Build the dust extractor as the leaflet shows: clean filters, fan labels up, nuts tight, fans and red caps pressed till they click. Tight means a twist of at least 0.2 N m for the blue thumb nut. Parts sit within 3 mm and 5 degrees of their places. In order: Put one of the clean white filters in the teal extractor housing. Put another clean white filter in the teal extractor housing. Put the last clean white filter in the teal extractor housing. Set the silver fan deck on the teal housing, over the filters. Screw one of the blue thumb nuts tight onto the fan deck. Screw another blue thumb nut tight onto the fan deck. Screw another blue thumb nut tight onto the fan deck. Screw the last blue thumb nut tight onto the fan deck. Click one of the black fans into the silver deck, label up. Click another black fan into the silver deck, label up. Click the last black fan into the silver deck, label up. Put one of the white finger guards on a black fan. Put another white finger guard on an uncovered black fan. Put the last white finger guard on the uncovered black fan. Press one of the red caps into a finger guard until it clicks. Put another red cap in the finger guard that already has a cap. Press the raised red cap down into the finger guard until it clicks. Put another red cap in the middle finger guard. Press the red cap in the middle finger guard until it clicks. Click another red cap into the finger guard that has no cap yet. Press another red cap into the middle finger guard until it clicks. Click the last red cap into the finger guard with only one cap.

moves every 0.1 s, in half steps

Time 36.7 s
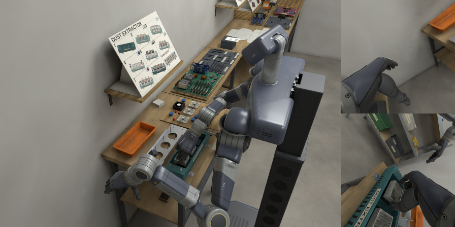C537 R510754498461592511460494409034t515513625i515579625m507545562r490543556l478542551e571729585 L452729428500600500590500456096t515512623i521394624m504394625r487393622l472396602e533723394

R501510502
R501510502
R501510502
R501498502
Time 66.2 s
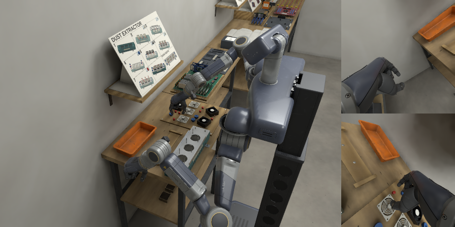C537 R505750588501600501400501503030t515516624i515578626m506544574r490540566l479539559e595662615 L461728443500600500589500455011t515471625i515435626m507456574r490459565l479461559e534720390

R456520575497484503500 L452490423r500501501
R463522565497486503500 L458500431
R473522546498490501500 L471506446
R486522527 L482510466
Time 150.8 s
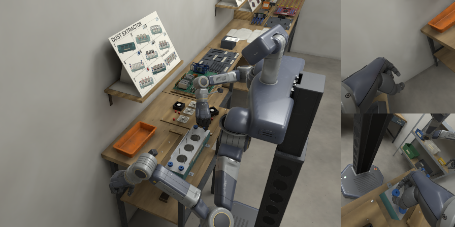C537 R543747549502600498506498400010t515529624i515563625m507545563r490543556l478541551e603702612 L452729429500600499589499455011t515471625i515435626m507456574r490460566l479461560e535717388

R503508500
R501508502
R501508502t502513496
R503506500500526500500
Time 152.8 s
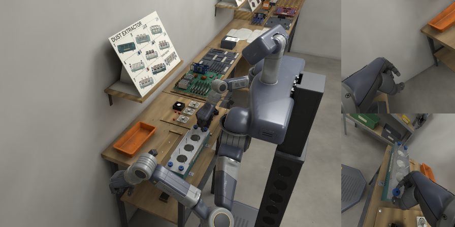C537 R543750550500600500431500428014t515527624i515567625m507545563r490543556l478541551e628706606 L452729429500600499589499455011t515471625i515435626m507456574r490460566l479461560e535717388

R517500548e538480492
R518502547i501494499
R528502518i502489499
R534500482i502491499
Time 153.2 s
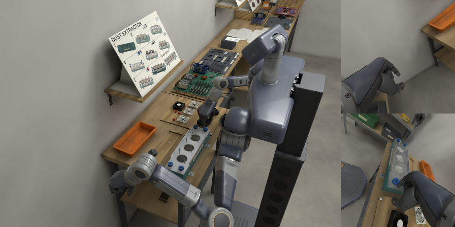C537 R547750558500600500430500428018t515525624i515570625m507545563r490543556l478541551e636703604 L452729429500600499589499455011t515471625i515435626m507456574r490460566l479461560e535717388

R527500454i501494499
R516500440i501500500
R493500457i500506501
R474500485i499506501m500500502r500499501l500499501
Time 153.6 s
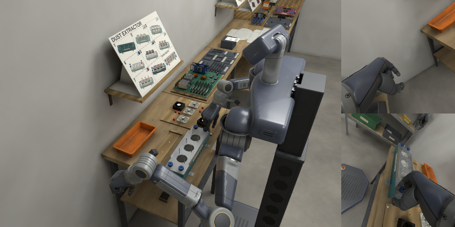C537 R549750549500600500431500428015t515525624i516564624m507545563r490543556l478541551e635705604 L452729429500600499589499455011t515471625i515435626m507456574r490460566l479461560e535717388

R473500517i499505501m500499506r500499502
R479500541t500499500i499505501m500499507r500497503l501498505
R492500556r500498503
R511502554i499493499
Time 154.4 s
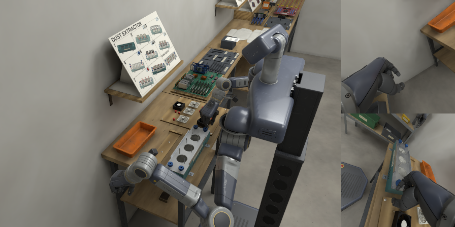C537 R549750556500600500430500429015t515524624i515563624m507544570r490540561l479539556e638704603 L452729429500600499589499454011t515471625i515435626m507456574r490460566l479461560e535717388

R493500457i500506501
R474500485i500506501
R473500517i500504501m499500502r500500502l500500502
R480500542i499504501
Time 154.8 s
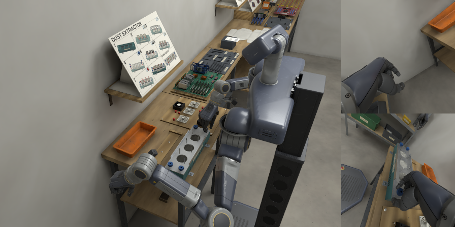C537 R546750549501600499431500428018t515524624i516570625m507544570r490541562l479539556e631706605 L452729429500600499589499455011t515471625i515435626m507456574r490460566l479461560e535717388

R493500558i498501500
R511502554i499493499
R527502520i501489499
R534500482i501490499
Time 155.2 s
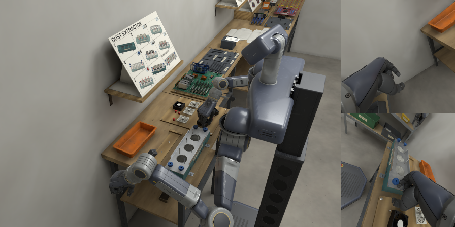C537 R546750558500600500430500428019t515524624i514573625m506544572r490541563l478539558e636704604 L452729429500600499589499454011t515471625i515435626m507456574r490460566l479461560e535717388

R530500455i501493499
R520500437
R494500455i499507502
R474502485i499507502r500500501
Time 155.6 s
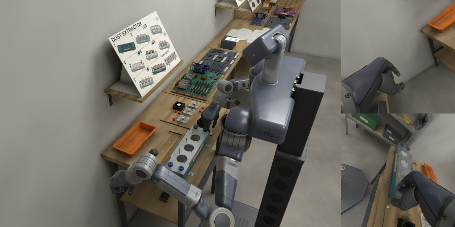C537 R550750549500600500430500428016t515524624i515565624m506544572r490541563l478539558e635706603 L453729429500600499589500455011t515471625i515435626m507456574r490460566l479461560e535717388

R473500517m500500501r500500502l500500501
R478500542i500504500
R492500556m500500501r500499501
R511502554i500493499e531482493
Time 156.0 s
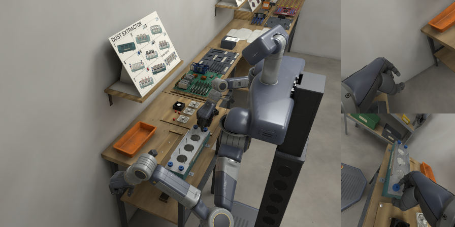C537 R544750555500600500431500428023t515524624i514579626m506544573r490541565l478539559e632706605 L452729428500600499589499455011t515471625i515435626m507456574r490460566l479461560e535717388

R528502521i500489499
R536500484i501490499
R528498456i501494499
R517500439
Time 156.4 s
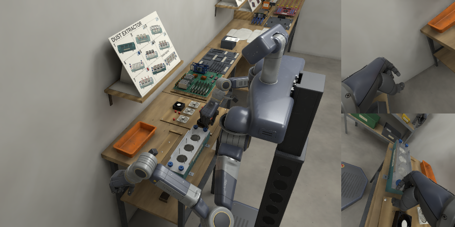C537 R550750554500600500430500428014t515524624i516561624m506544573r490540565l478539559e638705602 L452729429500600499589499454011t515471625i515435626m507456574r490460566l479461560e535717388

R493500457500500500500i500505501
R475500482i499505501m500500501
R467500498i499504501l501500501
R468498505i499504501
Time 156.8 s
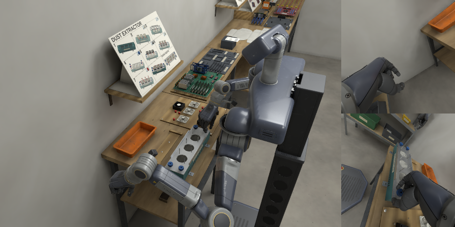C537 R545751548500600500430500428017t515524624i516568625m506544574r490540565l478539559e630707605 L452729429500600499589499455011t515471625i515435626m507456574r490460566l479461560e535717388

R481496505i499503500
R496498501r500500501
hold
Ri500500501
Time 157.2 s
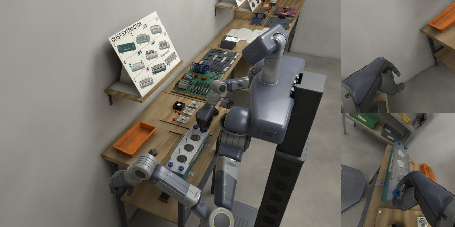C537 R543750549500600500430500428018t515524624i515570625m506544574r490540566l479539560e627708606 L452729429500600499589499455011t515471625i515435626m507456574r490460566l479461560e535717388

R503500503i500499500
R508500519i500499500
R515500537
R517500546
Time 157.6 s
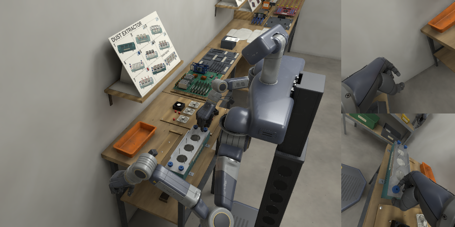C537 R544750553500600500430500428021t515524624i514575626m506544574r490540566l479539560e631707605 L452729429500600499589499455011t515471625i515435626m507456574r490460566l479461560e535717388

R520502546
R528502518i502490499
R533502483i502491499e524492491
R527500454i501494499
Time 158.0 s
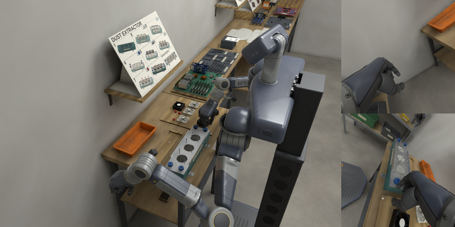C537 R548751558500600500430500429016t515524624i515566625m506544574r490540566l479539560e638705602 L452729429500600499589499454011t515471625i515435626m507456574r490460566l479461560e535717388

R517500439i501500500
R493500454i500507502
R476500484i499507502
R473500517
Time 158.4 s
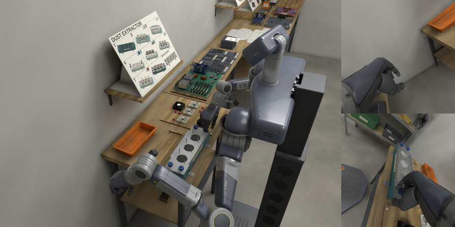C537 R548751549500600500430500428016t515524624i516567625m506544574r490540566l479539560e633707604 L452729428500600499589499455011t515471625i515435626m507456574r490460566l479461560e535717388

R479500541i499503500
R492502556i499500499
R509502555i499492499
R526500522i500487499
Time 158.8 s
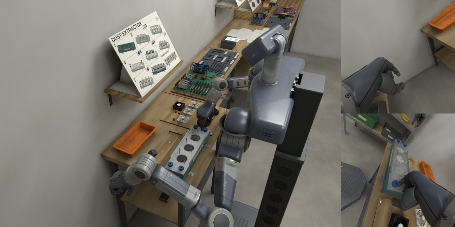C537 R545751558500600500430500428022t515524624i514577626m506544574r490540566l479539560e634706604 L452729429501600499589499455011t515471625i515435626m507456574r490460566l479461560e535717388

R536500484i501489499
R528500456
R517500439
R493500454i499507501
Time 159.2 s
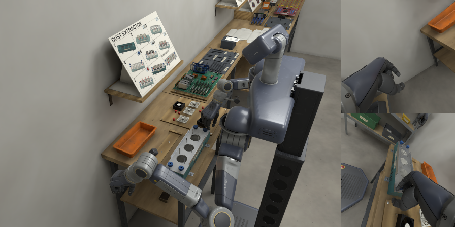C537 R551751553500600500430500429013t515524624i516560624m506544574r490540566l479539560e637706602 L452729429500600499589499454011t515471625i515435626m507456574r490460566l479461560e535717388

R474502485i499507501
R473500517
R478498542
R492500556i499500500
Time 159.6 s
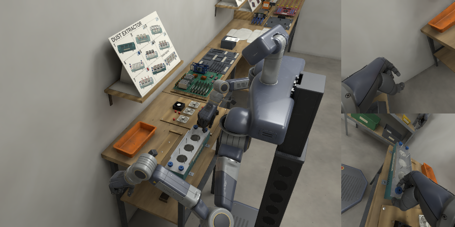C537 R546751550500600499431500428020t515524624i515574626m506544574r490540566l479539560e631708604 L452729428500600499589499455011t515471625i515435626m507456574r490460566l479461560e535717388

R511502554i500492499
R526502522i501488499e535486489
R534500488i501489499
R525498480i501493499
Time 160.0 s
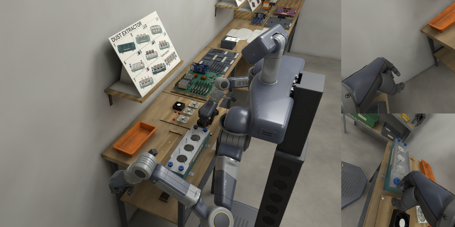C537 R548751558499600500430500429017t515524624i515568625m506544574r490540566l479539560e638705602 L452729429500600499589499454011t515471625i515435626m507456574r490460566l479461560e535717388

R514500483i501497500m500500501
Ri500503501
Ri500505501
R502500493i500507501
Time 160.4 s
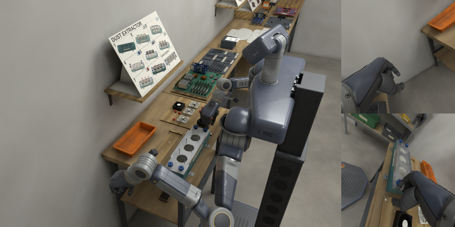C537 R550751556500600500430500429014t515524624i516562624m506544574r490540566l479539560e639705602 L452729429500600499589499455011t515471625i515435626m507456574r490460566l479461560e535717388

R505500472i500509502
R508502450i499511502
R493502457i499514502
R474500485i499509501
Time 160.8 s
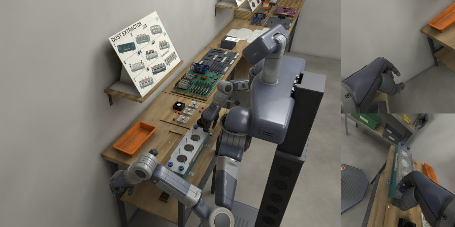C537 R550751549500600500430500428018t515524624i515571626m506544575r490540566l479539560e635707602 L452729429500600499589499455011t515471625i515435626m507456574r490460566l479461560e535717388

R473498517i499500500
R481498539i500497500
R495500551i500495499
R509502552i500490499
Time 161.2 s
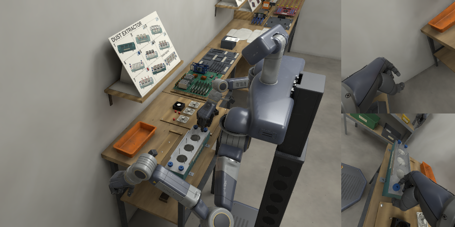C537 R545751555500600499431500428024t515524624i515581626m506544575r490540566l479539560e632707604 L452729428500600499589499455011t515471625i515435626m507456574r490460566l479461560e535717388

R526502522i500485498
R534500485i501488498
R528498456i501493499
R520500439
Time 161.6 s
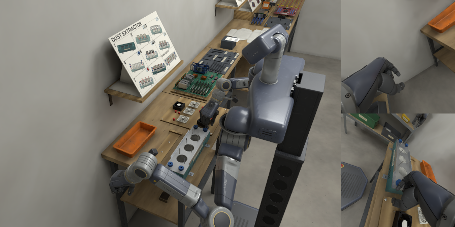C537 R550751554500600500430500429013t515524624i516559623m506544574r490540566l479539560e638706601 L452729429500600499589499454011t515471625i515435626m507456574r490460566l479461560e535717388

R494502455i499506502
R473500480i499506501
R466498500i499506501
R467496507500494500500i499506501
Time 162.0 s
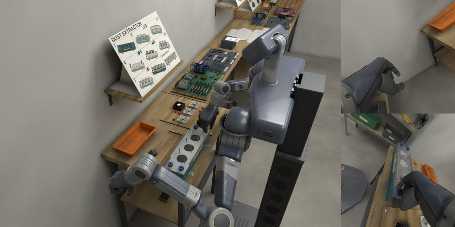C537 R547751548501600500431500428015t515524624i516564624m506544575r490540566l479539560e630709604 L452729429500600499589499455011t515471625i515435626m507456574r490460566l479461560e535717388

R479496507501464502500i499505501
R497498503501432502500i500502500
R503500500500418500500i500500499
R502500499500414500500i500499500
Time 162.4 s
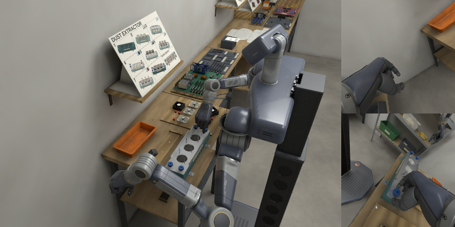C537 R543751549500600501467501406018t515524624i515570625m506544575r490540566l479539560e617706609 L452729429500600499589499455011t515471625i515435626m507456574r490460566l479461560e535717388

R500498500500414500500e410482520
R503498500500414500500
R503500500500414500500e406480505
R502500499500422500500
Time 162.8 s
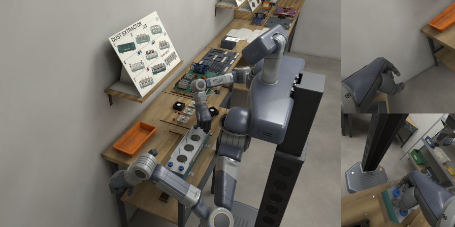C537 R543751549500600500524500403018t515524624i515570626m506544574r490540566l479539560e596702612 L452729429500600499589499455011t515471625i515435626m507456574r490460566l479461560e535717388

R500500500500452500500
hold
R504500502500498500500
hold
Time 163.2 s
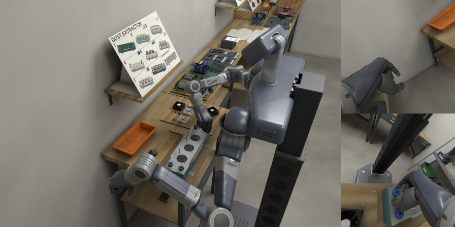C537 R543751549500600500552500414018t515524624i515570626m506544574r490540566l479539560e589701611 L452729429500600499589499455011t515471625i515435626m507456574r490460566l479461560e535717388

R503500500t500503501i500495500
Rt500504501i500494500
Rt500504500i500494499
R504500499t500506500i500493500
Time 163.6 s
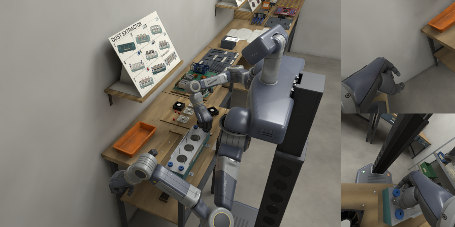C537 R543751549500600500551500414013t515527625i515566626m506544574r490540566l479539560e589701611 L452729429500600499589499455011t515471625i515435626m507456574r490460566l479461560e535717388

Rt500506500i500499500
Rt500501499i500498499
R501500502500502500500t502513496i502487495m500500498r500501498l500500499
R503500500500510500500t503525491i504474490m500500497r500500497l500500497
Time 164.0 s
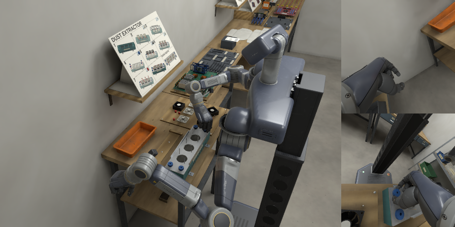C537 R543751549500600500550500413009t515530624i515564625m506544574r490540565l479539559e590702611 L452729429500600499589499455011t515471625i515435626m507456574r490460566l479461560e535717388

R503500500500518500500t504532486i506468485
R503498500500522500500m500500497r500500497l501500497e521500503
R501498502500524500500t505533486i506469485m500500497r500500497l501501498
R503498500500522500500m500500497l501501498
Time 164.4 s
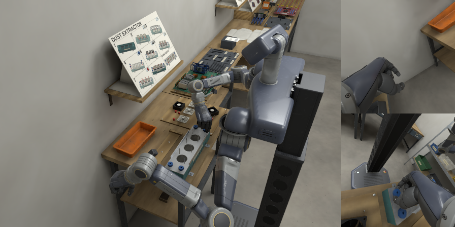C537 R543751549500600500537500407008t513531624i516563625m506544570r491540562l479540556e594702612 L452729429500600499589499455011t515471625i515435626m507456574r490460566l479461560e535717388

R503498500500522500500i505468485m500500497r500500497l500500498
R503498500500524500500
R503498500500524503500t510532486m500500497r500500497l500500498
R503498500500522503500e527500501
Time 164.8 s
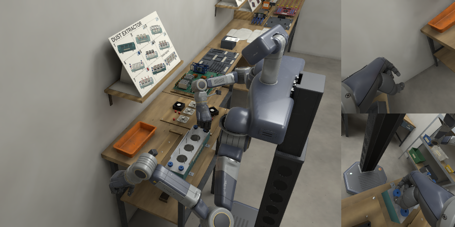C537 R543751549500600500520500402008t510531624i517562625m506544567r491540559l479540554e601704612 L452729429500600499589499455011t515471625i515435626m507456574r490460566l479461560e535717388

R503498500500522500500t512532486m500500497r499501498l500501498
R501498502500524500500
R503498500500524500500t513532486i505469486m500501497
R503498500500522500500r500501499l500501499
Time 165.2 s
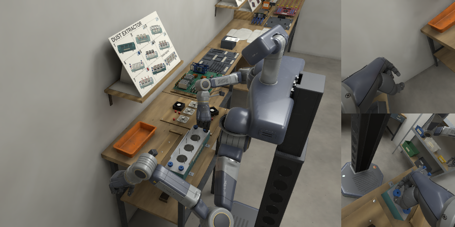C537 R543751549500600500501500400008t510531624i516562625m507545563r490541557l479541552e606704612 L452729429500600499589499455011t515471625i515435626m507456574r490460566l479461560e535717388

R503500500500522500500
R501500502501524502500
R501498502501524502500t514533486i506470486r500502499
R501498502500524500500e527498498
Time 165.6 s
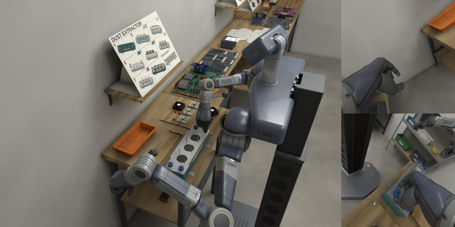C537 R543751549500600500484500401008t510530624i516563625m507545563r490542556l478542551e611706611 L452729429500600499589499455011t515471625i515435626m507456574r490460566l479461560e535717388

R501500502500524500500
R501500502500524500500
R501498502500524500500
R503498500501524502500t515533486
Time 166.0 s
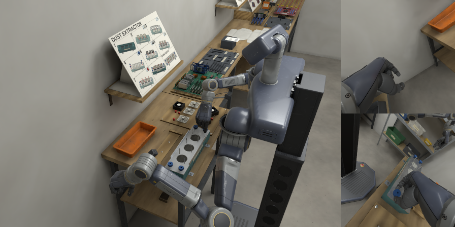C537 R543751549500600500468500405008t509531624i516563625m507545563r490543556l478542551e616706610 L452729429500600499589499455011t515471625i515435626m507456574r490460566l479461560e535717388

R501500502501526502500
R501500502500526500500t517533485
R498498501501524502500
R500500500500500500500t509531486
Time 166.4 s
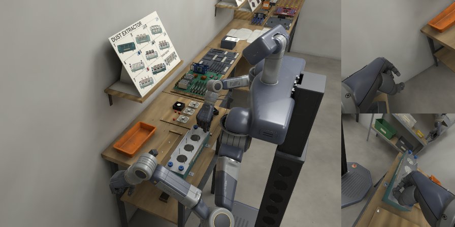C537 R544751547500600500453500412000t526555614i516557624m507545562r490543556l478542551e621707608 L452729428500600500589499455011t515471625i515435626m507456574r490460566l479461560e535717388

Rt493513494i505472486
Rt492503500
Ri505474487
R505498512t493505498i505473486
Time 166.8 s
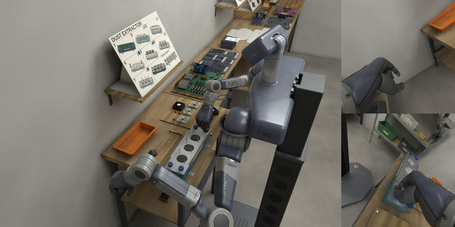C537 R544751547501600499457499410000t526557614i517556624m507545562r490543556l478542551e620707608 L452729428500600499589499455011t515471625i515435626m507456574r490460566l479461560e535717388

Ri505472486
Rt494506498i506471485
Rt493505498i505472486
Rt492499501i504479490m500501498r499501498l500501498
Rt492491504i502487496m500501497
Rt491484506i500495499r500501498
